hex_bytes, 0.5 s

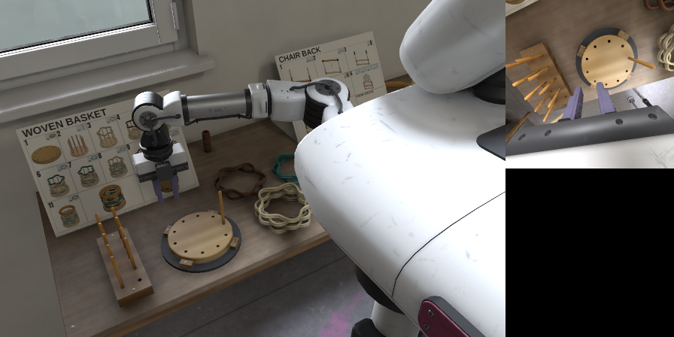R -228 637 771, 1 100 0, 92 -1 38, 26. Base. Camera 813, -3 59 81, 100 5 0

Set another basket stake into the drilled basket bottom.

7C730985081B7F7803C32800800800
